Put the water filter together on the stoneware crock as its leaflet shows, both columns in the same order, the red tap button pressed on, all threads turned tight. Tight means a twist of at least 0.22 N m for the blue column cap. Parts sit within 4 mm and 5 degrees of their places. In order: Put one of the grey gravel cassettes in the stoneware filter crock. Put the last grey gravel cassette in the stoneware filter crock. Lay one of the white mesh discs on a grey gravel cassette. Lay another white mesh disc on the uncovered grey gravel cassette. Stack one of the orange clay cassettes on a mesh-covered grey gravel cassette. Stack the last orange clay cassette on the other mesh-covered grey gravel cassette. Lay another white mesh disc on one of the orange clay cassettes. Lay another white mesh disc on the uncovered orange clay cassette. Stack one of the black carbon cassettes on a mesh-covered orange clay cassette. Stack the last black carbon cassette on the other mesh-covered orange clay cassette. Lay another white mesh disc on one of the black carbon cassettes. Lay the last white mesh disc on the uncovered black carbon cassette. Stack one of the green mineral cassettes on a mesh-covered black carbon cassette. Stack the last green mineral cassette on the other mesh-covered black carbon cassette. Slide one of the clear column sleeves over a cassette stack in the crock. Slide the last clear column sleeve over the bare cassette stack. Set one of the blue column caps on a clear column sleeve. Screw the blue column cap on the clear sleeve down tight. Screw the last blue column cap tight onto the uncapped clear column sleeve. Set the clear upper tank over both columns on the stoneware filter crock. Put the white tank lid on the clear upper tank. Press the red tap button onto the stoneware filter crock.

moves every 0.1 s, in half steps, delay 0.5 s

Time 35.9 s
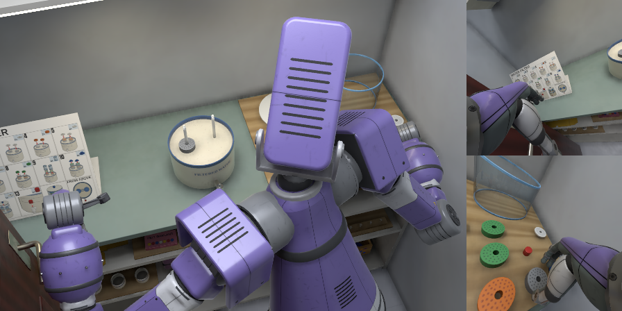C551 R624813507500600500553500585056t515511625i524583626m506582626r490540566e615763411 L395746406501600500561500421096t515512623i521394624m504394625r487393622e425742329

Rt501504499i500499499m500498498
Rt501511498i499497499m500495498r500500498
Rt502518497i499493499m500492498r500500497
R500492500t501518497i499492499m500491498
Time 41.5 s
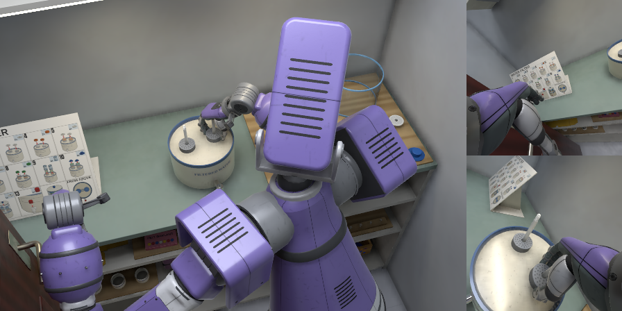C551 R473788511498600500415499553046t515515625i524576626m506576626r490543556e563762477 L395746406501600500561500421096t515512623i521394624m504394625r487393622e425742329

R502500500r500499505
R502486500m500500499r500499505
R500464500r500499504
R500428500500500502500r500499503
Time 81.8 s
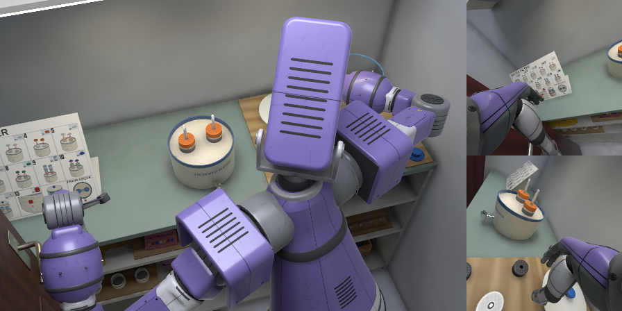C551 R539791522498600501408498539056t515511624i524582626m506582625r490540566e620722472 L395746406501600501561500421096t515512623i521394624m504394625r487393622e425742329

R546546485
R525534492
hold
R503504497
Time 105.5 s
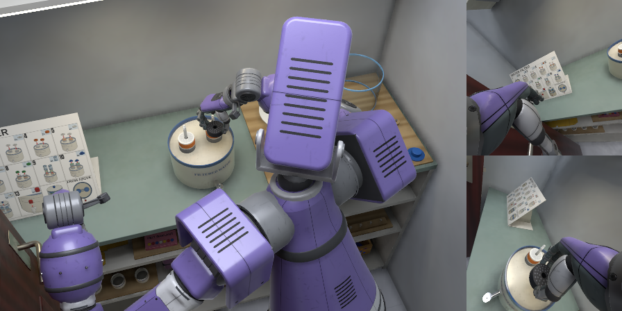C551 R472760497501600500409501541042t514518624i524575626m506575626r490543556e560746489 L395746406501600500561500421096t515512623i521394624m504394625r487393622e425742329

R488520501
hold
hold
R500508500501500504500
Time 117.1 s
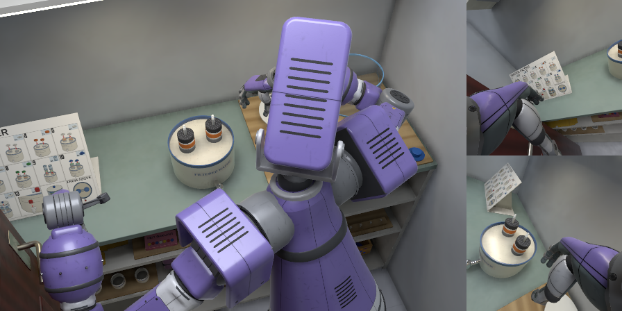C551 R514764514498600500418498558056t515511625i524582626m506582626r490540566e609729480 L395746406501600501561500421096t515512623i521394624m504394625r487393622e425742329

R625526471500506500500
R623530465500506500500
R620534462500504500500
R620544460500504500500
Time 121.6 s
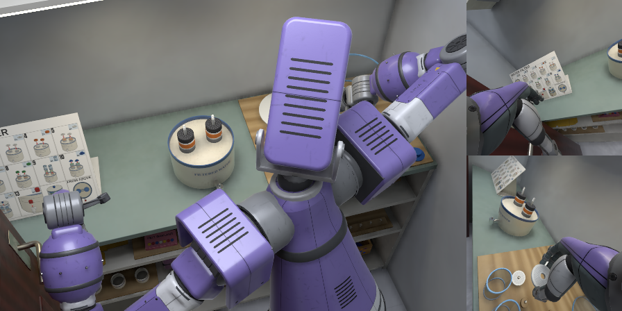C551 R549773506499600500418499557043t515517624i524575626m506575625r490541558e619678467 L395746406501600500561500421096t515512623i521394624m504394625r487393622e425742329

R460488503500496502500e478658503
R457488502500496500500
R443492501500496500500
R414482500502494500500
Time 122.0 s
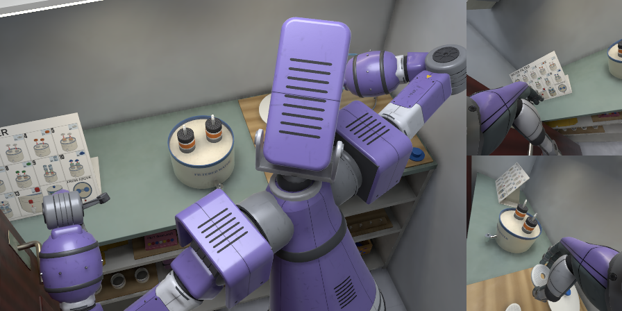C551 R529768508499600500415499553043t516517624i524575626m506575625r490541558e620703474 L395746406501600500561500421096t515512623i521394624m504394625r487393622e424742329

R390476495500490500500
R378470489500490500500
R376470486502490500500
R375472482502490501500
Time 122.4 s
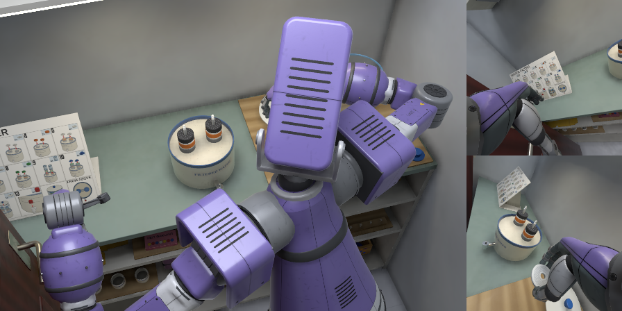C551 R520766509498600500414498551043t516517624i524575626m506575625r490541558e611731477 L395746406501600500561500421096t515512623i521394624m504394625r487393622e425742329

R379476481500490502500
R376478480500490502500
R379490481502490500500
R387510483500492502500
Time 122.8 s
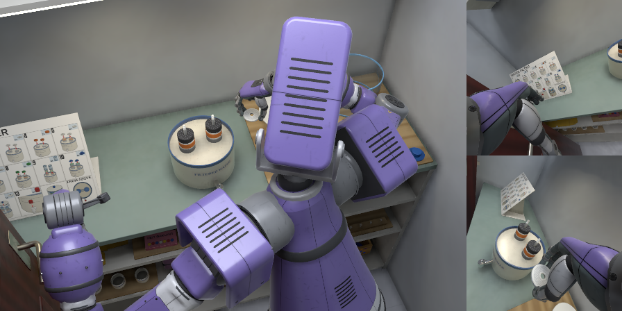C551 R496761507499600500411499545043t516517624i524575626m506575625r490541558e583744487 L395746406501600500561500421096t515512623i521394624m504394625r487393622e425742329

R409526488500494502500
R446532496
R473528500
hold
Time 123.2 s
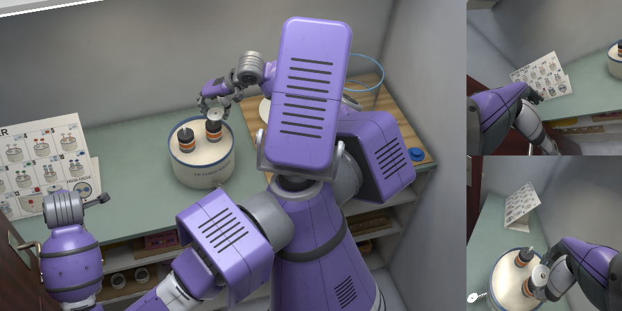C551 R470756503499600500407499538043t516517624i524575626m506575625r490541558e555743490 L395746406501600500561500421096t515512623i521394624m504394625r487393622e425742329

Rt499507499i499496499m500496499r500501500
hold
R500502500
hold
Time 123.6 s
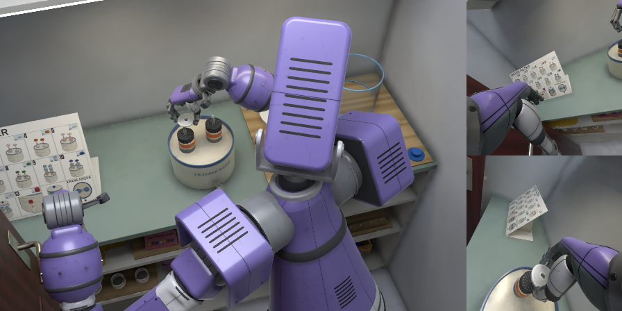C551 R453761501499600500406499534043t516517624i524575626m506575625r490541558e544744487 L395746406501600500561500421096t515512623i521394624m504394625r487393622e425742329

hold
hold
hold
R496508501
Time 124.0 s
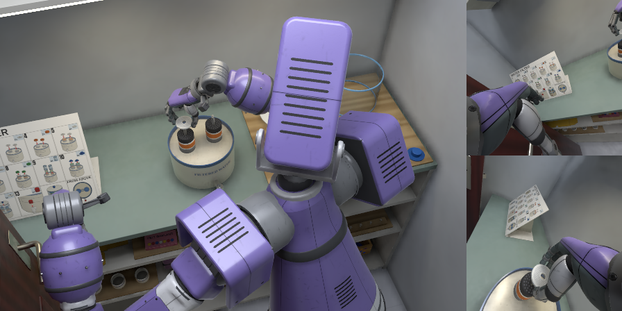C551 R453762501498600501406498534044t515516624i524575625m506575625r490542558e544745487 L395746406501600500561500421096t515512623i521394624m504394625r487393622e425742329

R494516501t501508499
R496518499
R500520498
R502532500
R500542502
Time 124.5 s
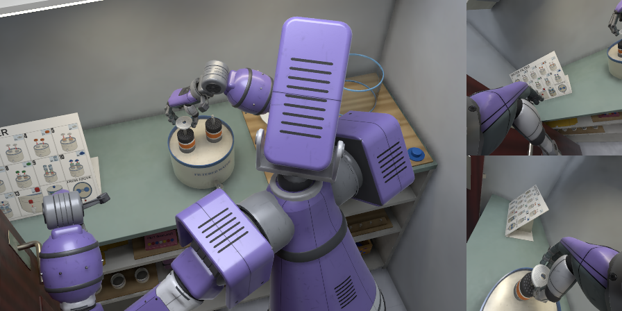C551 R452763501498600501406498534044t514516624i524575625m506575625r490542558e544745487 L395746406501600500561500421096t515512623i521394624m504394625r487393622e425742329

R500538502
R500526500t501506500i500498500m500497500
R500514500t500502500i500499500m500499500
R500506500t500499500i500501500m500501500
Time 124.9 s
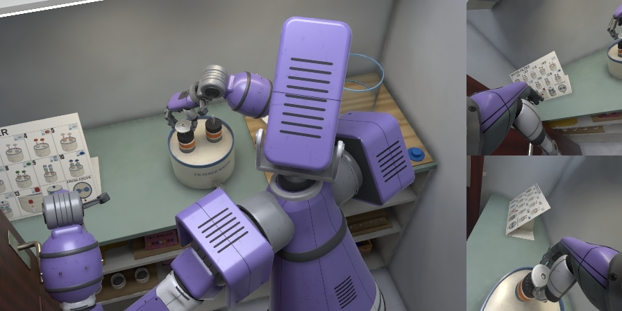C551 R452768501498600500406498534044t515516624i524575625m506575625r490542558e545747486 L395746406501600500561500421096t515512623i521394624m504394625r487393622e425742329

Ri500501500m500502500
Rt500498500i500502500m500502500
Rt500498500i500503500m500503500
Rt500496500i500505500m500505500r500499501
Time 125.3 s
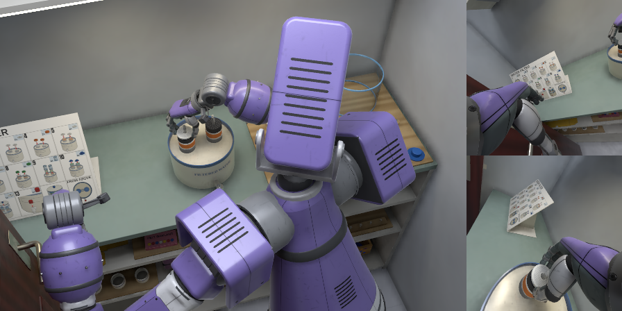C551 R452774501498600501406498534044t515516624i524575625m506575626r490542558e546750484 L395746406501600500561500421096t515512623i521394624m504394625r487393622e425742329

Rt500497500r500499504
Rt500499500i500503500r500499505
R500498500i500502500m500502500r500499506
R500484500
R502464500r500499503
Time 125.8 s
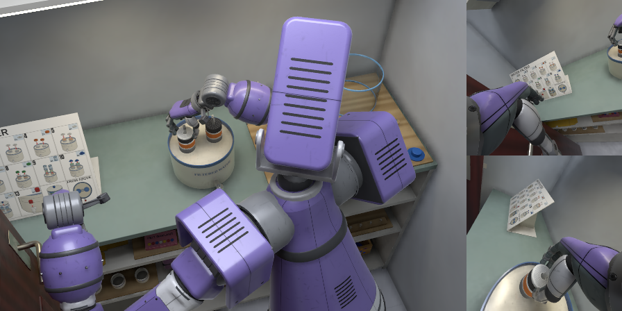C551 R452774501498600501406498534050t515513624i524578625m506578626r490542558e546750484 L395746406501600500561500421096t515512623i521394624m504394625r487393622e425742329

R512438497
R529422493
R560442486
R586480482
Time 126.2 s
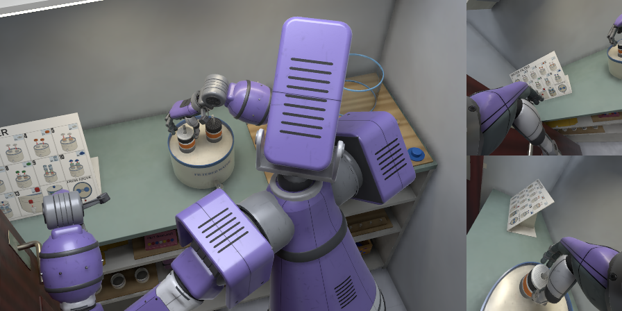C551 R452774501498600501406498534055t515512624i524582625m506582626r490541564e546749485 L395746406501600500561500421096t515512623i521394624m504394625r487393622e425742329

R598512481
R602530480
R603540482e614510488
R600540487
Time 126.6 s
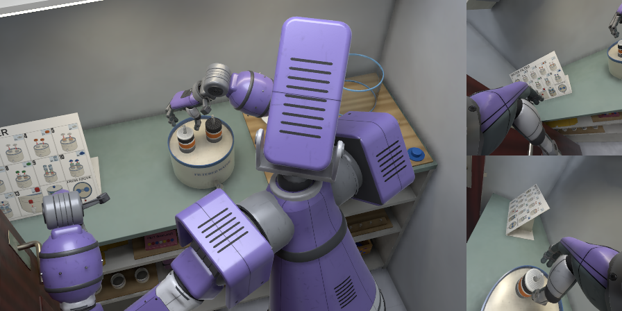C551 R456760500498600501406498534056t515512624i524582625m506583626r490540566e550745488 L395746406501600500561500421096t515512623i521394624m504394625r487393622e425742329

R603542492
R602540499
R602542505
R603542511
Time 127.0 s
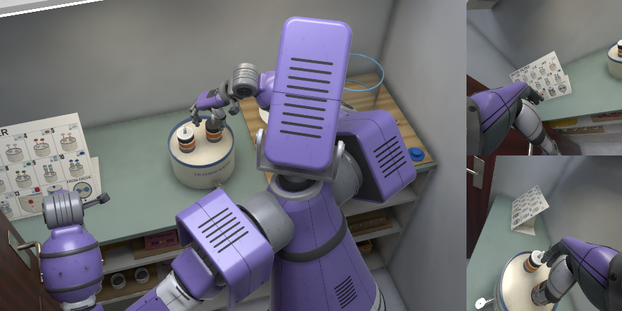C551 R478763496498600501406497534056t515512624i524582625m506583626r490540566e572749487 L395746406501600501561500421096t515512623i521394624m504394625r487393622e425742329

R601542520
R598540524
R595542529
R593546530
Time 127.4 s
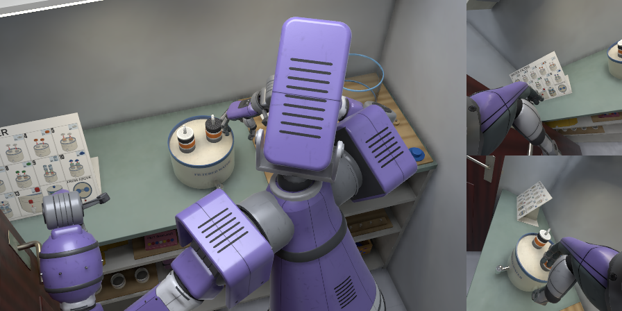C551 R499772495498600501406498534056t515512624i524582625m506583626r490540566e598744480 L395746406501600501561500421096t515512623i521394624m504394625r487393622e425742329

R587554531
R576564527
R561578523
R542584515
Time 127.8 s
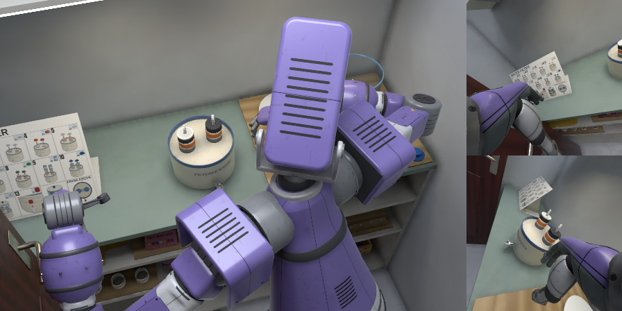C551 R521781499498600501406498534056t515512624i524582625m506583626r490540566e619721473 L395746406501600501561500421096t515512623i521394624m504394625r487393622e425742329

R522570507
R509548502
R502522501
hold
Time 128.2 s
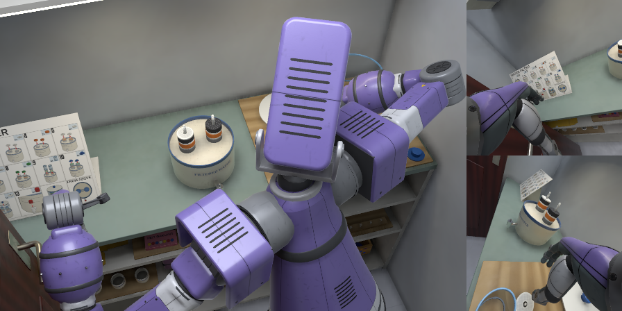C551 R539794505498600501406498534056t515512624i524582625m506583626r490540566e620706474 L395746406501600500561500421096t515512623i521394624m504394625r487393622e425742329

hold
hold
hold
hold
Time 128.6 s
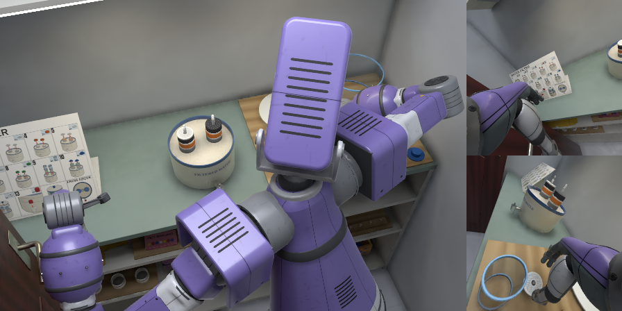C551 R543807506498600500406498534056t515512624i524582625m506583626r490540566e621716472 L395746406501600500561500421096t515512623i521394624m504394625r487393622e425742329

hold
R500498500
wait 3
R500512500
R500524500
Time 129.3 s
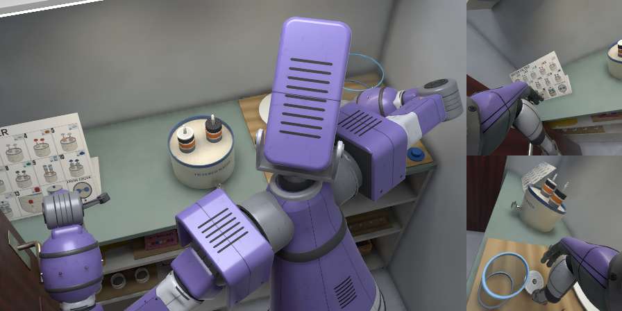C551 R543807507498600501406498534056t515512624i524582625m506583626r490540566e621716472 L395746406501600500561500421096t515512623i521394624m504394625r487393622e425742329

R500534500
R500538500
R500534500
R500524500t500503500i500497500m500497500
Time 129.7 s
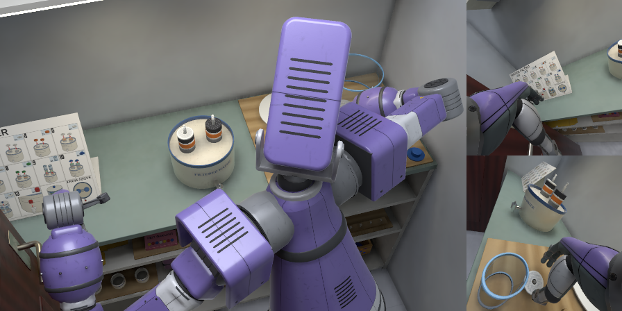C551 R543808507498600501406498534056t515512624i524582625m506583626r490540566e621717472 L395746406501600500561500421096t515512623i521394624m504394625r487393622e425742329

R500514500t500505500i500495500m500495500
Rt500505500i500495500m500495500
R500502500t500504500i500495500m500495500
Rt500504500i500495500m500495500
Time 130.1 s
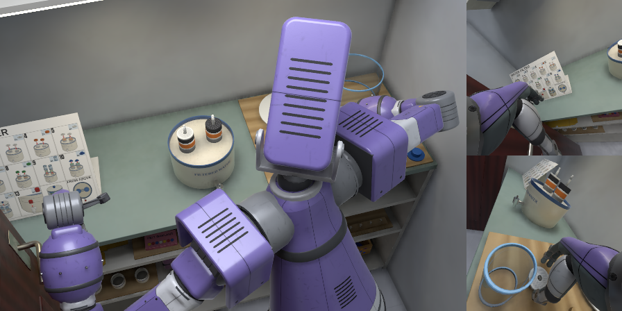C551 R543815507498600500406498534056t515512624i524582625m506583626r490540566e621726469 L395746406501600500561500421096t515512623i521394624m504394625r487393622e425742329

Rt500503500i500499500m500498499
Rt501507499i499498500m500498499r500501498
R500498500r500500497
R500484500t500508499i499496499m500496499
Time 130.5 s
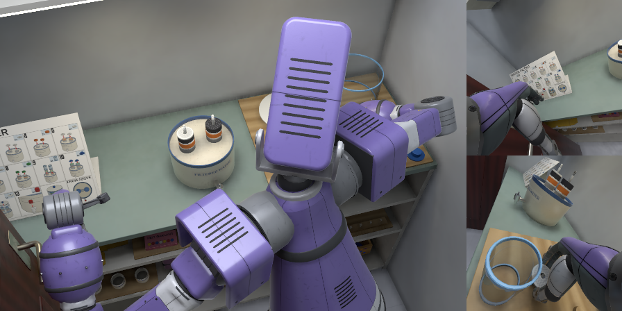C551 R543817507498600501406498534046t515516624i524576625m506578626r490540566e621728469 L395746406501600500561500421096t515512623i521394624m504394625r487393622e425742329

R498466500m500495499r500500497
R490438502r500500497
R478418501500502500500
R455412502500504500500r500500497
R435420503498506500500
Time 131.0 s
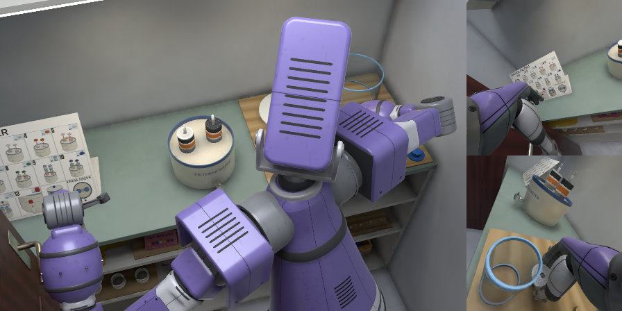C551 R543816507498600501406498534045t515517624i524576626m506577625r490540563e621727469 L395746406501600500561500421096t515512623i521394624m504394625r487393622e425742329

R423428506498508500500
R417432505500508500500r500501499e469584507
R417436505500506502500
R417436505500506502500
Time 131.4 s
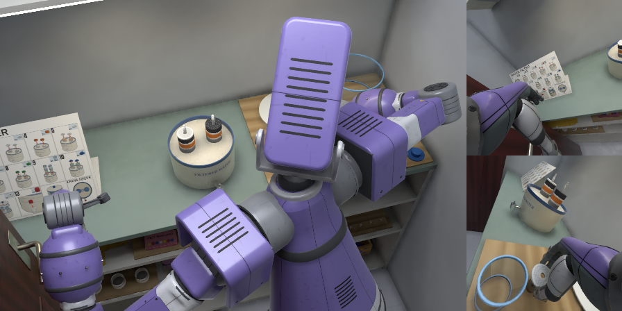C551 R540802507499600501406498535044t515517624i523575625m506577625r490540560e621716472 L395746406501600500561500421096t515512623i521394624m504394625r487393622e425742329

R417436505500508500500i500497500r500501499
R415436505502508500500
R415436505502508500500
R417436505500508500500
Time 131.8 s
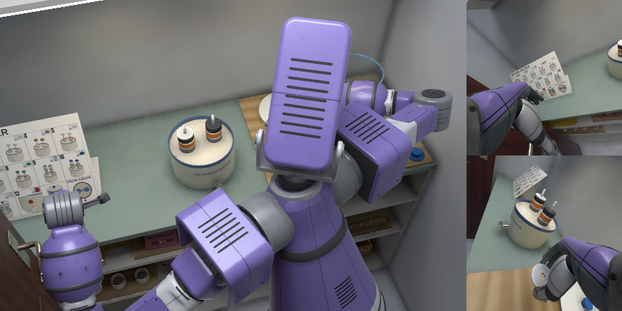C551 R523786508498600501409498540044t515517624i523575625m506577625r490541558e614732474 L395746406501600500561500421096t515512623i521394624m504394625r487393622e425742329

R413436504500508500500
R409444507500508500500
R409466507500508500500
R411488504
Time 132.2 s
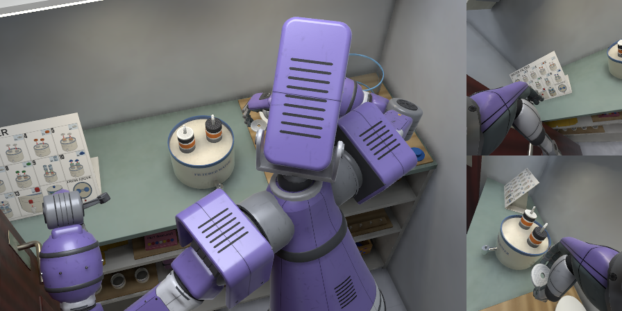C551 R505772509498600501411498545044t515517624i524576625m506577625r490542557e595744482 L395746406501600500561500421096t515512623i521394624m504394625r487393622e425742329

R437510502502504501500
R466522502502502501500
R488516503
R498508500
